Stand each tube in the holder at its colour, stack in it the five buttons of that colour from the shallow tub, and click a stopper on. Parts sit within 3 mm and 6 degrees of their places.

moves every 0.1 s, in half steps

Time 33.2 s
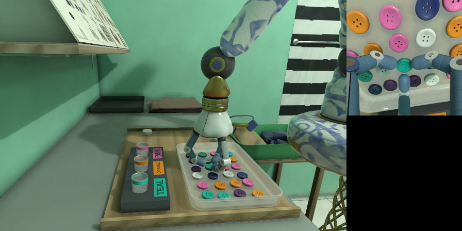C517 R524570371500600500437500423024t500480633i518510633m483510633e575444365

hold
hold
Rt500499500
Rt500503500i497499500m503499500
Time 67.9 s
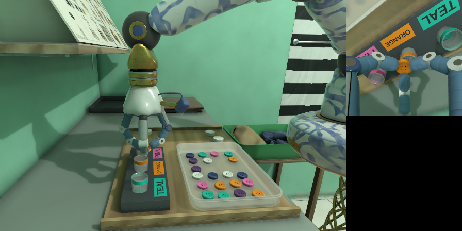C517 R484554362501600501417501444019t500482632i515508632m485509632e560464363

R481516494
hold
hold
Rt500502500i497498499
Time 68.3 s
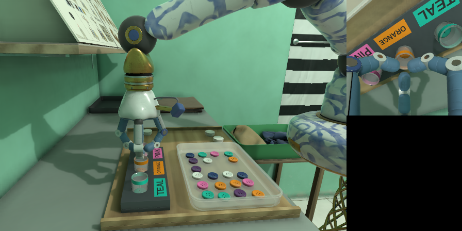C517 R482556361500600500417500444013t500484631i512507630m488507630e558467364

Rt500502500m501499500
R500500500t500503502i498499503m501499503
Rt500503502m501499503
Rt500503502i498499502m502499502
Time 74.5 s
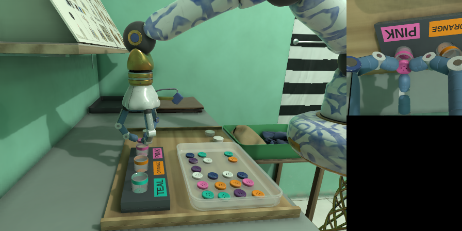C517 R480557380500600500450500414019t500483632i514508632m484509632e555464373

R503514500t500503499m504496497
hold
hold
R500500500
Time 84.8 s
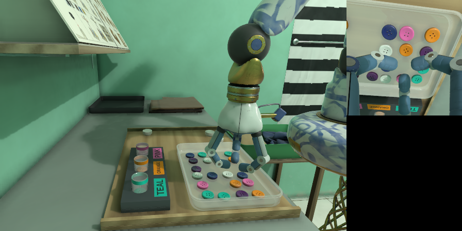C517 R534560354500600500470500405022t500481632i517510632m484510632e588437361

R515522497t500499501
R506510498
hold
hold
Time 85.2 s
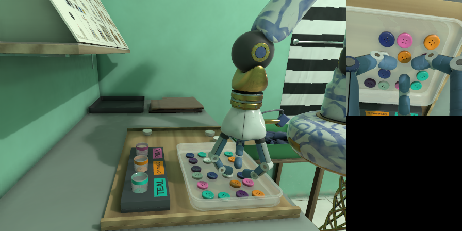C517 R535563354500600501469500405024t500480633i517510633m483510633e588438360

hold
hold
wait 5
R500518500
R500536500497502500500
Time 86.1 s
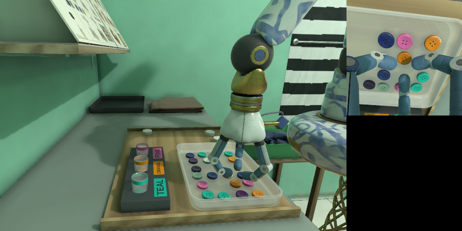C517 R535565354500600500469500405024t500480633i517510633m483510633e587438360

R500540500
R500530500500500500500
R502516499
hold
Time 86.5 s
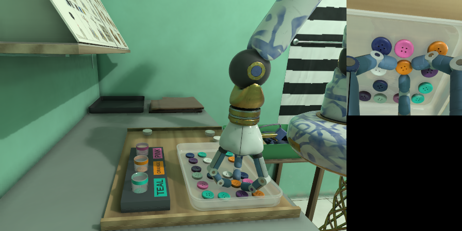C517 R535570354500600500469500405024t500480633i517510633m483510633e583442359

hold
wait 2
Rt500505500i496497500m504497500
hold
Rt500505500i496497500m505497500
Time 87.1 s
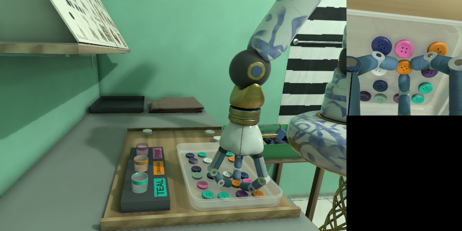C517 R535570354500600500469500405020t500482633i516509633m484509633e583442359

Rt500501498i498499498m502499498
Rt500503497i495497496m505497496
hold
R500498500
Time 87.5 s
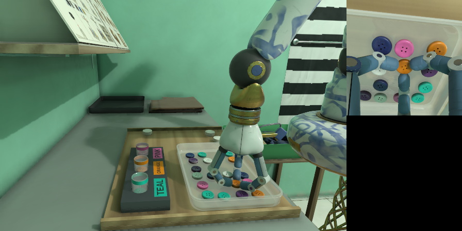C517 R535570354500600500469500405019t500483632i515508632m485509632e583442359

R500490500
R498474501m504498497
R498454501500498500500i496498497
R488442501500492500500
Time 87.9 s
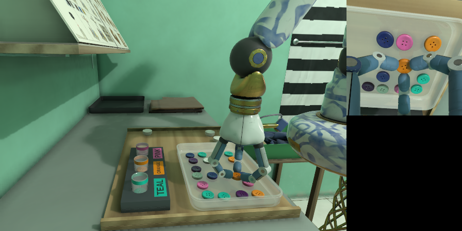C517 R535563354500600500470500405019t500483632i515508632m485509632e586439360

R467438506500486500500e515482514
R440450508500480500500e490500510
R413470512500478500500e461522508
R397490516500476500500e441538507
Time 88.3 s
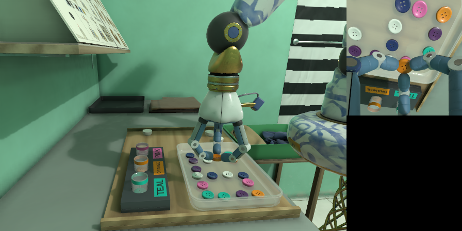C517 R521555356500600500484500401019t500483632i515508632m485509632e584438363

R392496517500476500500e434548507
R391496515500476500500
R391494515500474503500
R394496516500474503500
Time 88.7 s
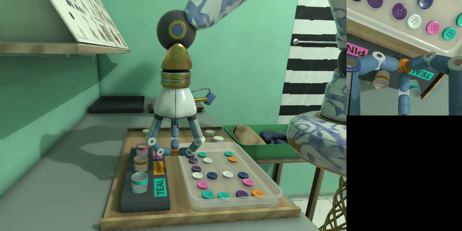C517 R498554359500600500502500400019t500483632i515508632m485509632e570449365

R395496515498476501500
R412504513498480501500
R441514510500486503500
R472516505
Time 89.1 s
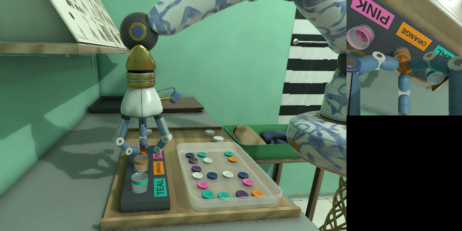C517 R482555361501600500515500401019t500483632i515508632m485509632e558462370

R490510500500498503500
hold
hold
hold
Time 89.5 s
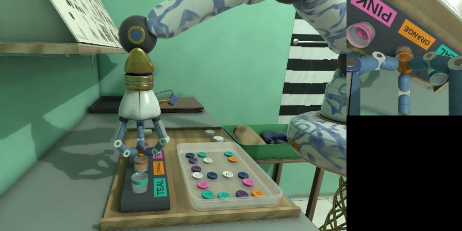C517 R482556361500600500515500401019t500483632i515508632m485509632e557464370

R500500500
R500502500
R500510500
R500518500
hold
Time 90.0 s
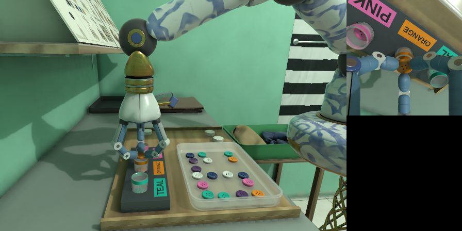C517 R482558361500600500515500401019t500483632i515508632m485509632e557465370

R501504502
R501500502
hold
Rt501500500i502501499m498501499
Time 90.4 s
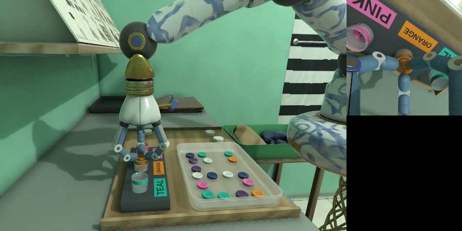C517 R482559361500600500515500401019t500483632i515508632m485509632e557465370

hold
Ri503502502m497502502
Ri503502502m497502502
Ri503502502m497502502
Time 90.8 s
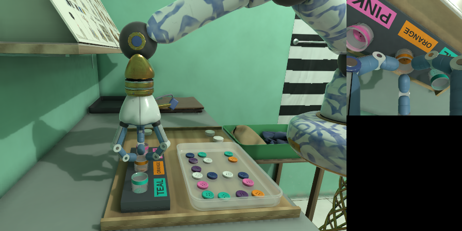C517 R482559361500600500515500401023t500483632i518510633m482510633e557465370

Ri503502502m497502502
Ri503502502m497502502
Ri503502502m497502502
Ri503502502m497502502
Ri503502502m496502502
Ri503502502
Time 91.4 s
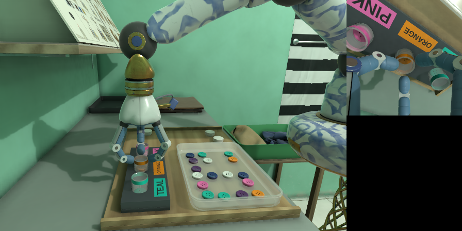C517 R482559361500600500515500401031t500483632i523513636m477513636e557465370

Ri504502501m496502501
Ri503502501m497502501
R502498499t500497501i505503498m496503498
R510488498500494500500i499499496m502499496
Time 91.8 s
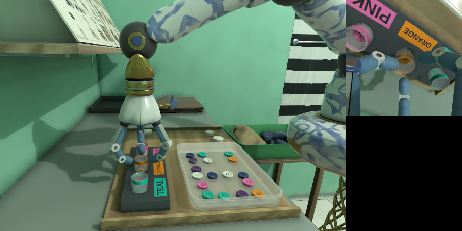C517 R482559361500600500515500401038t500481633i527516636m473516636e557465370

R526480492500488500500t500498500i494497496m506497496
R557484484500478500500i492496497m507496497e537450484
R584494477502470499500i494497499m506497499
R598500473502466499500i495497499m505497499
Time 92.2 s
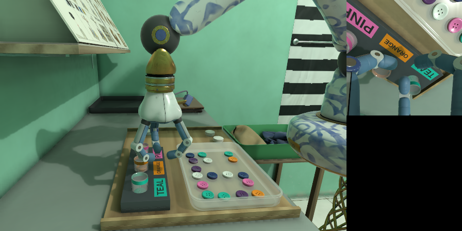C517 R495556357499600500532500405028t500480633i520512633m480512633e564455367

R601504473500464497500t500500499i498498498m502498498
R598510473499464498500t500499500i498499500m502499500
R591514473499466498500t500499499i498499499m502499499
R561524482502476499500t500501499i496498498m504498498
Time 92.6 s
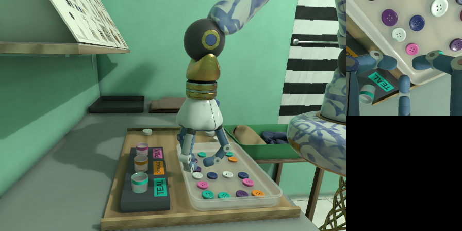C517 R515559352500600499554500416025t500480632i518510632m482510632e574444367

R529530492502484499500t500499500i499500500m501500500
R509524499t500502500i498498499m502499499
R503510500t500500501i502501502m498501502
Rt500500501
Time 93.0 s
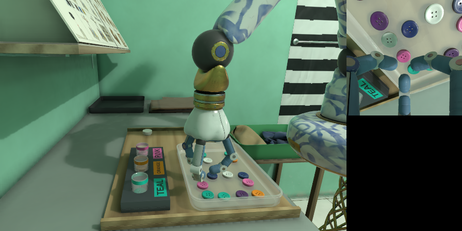C517 R517563352500600500558500419022t500481632i516509631m484510631e574444366

hold
hold
R500518503e491512491
R500536503500498500500e485520489
R498540501
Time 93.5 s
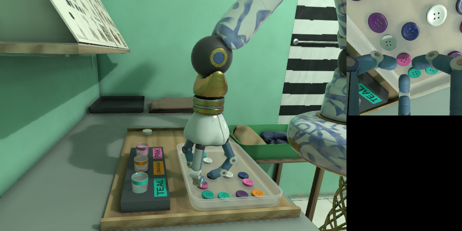C517 R517566352500600500558500419025t500480633i518510633m482510633e573446365

R500530500
R500516500
hold
hold
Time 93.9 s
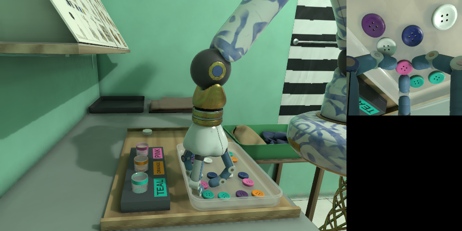C517 R516570352500600500559500419025t500480633i518510633m482510633e571449364

hold
Rt500505500i496497500m504497500
hold
Rt500505500i495497500m504497500
Rt500500499i498499498m502499498
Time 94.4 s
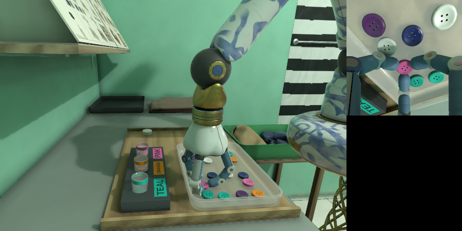C517 R516570352500600500559500419020t500483633i516509634m484509634e571448364

Rt500502497i495498496m504498496
Ri495497496m505497496
R501496502t500503498i496498498m504498498
R501488502i497497498m503498498
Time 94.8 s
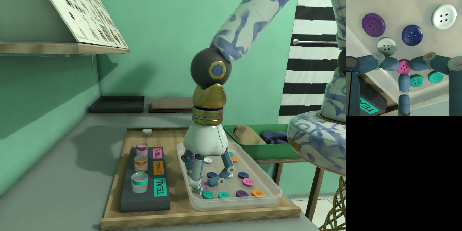C517 R517570352500600500559500419019t500482632i515509632m485509632e571448364

R498470501500502500500
R498450501
R487438509500506500500
R468440525499510498500
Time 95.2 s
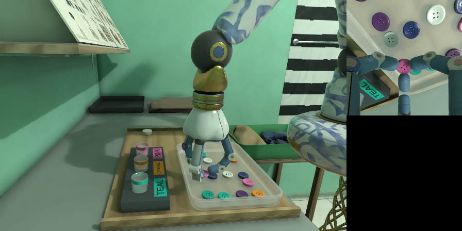C517 R516561353500600500557500418019t500482632i515508632m485509632e575444366

R443454545499514498500
R422474560500516500500e465522520
R412488567502516499500e452538519
R409494569500516500500e447546525
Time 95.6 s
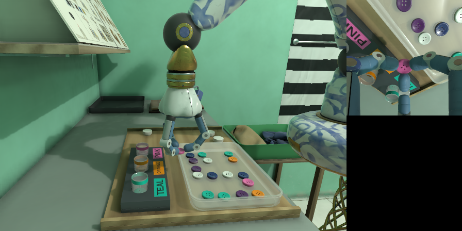C517 R501554363501600500548500412019t500482632i515508632m485509632e568447371

R410494570500516500500
R412494569501516502500
R425502557501514502500
R452514539500510503500
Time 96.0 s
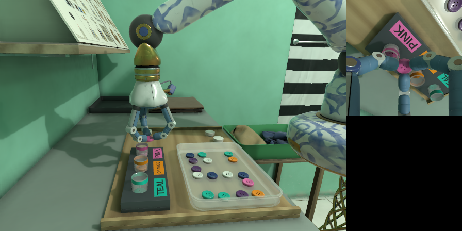C517 R483554377501600500538500407019t500482632i515508632m485509632e557459378

R475518520
R490510507
hold
hold
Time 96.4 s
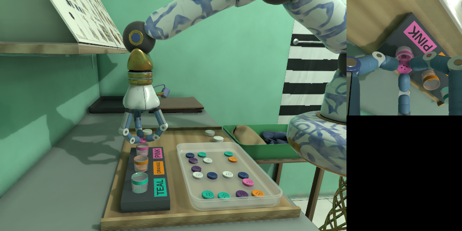C517 R480556380500600500536500407019t500482632i515508632m485509632e555462380

hold
R500500500
R500502500
R500510500
R500516500
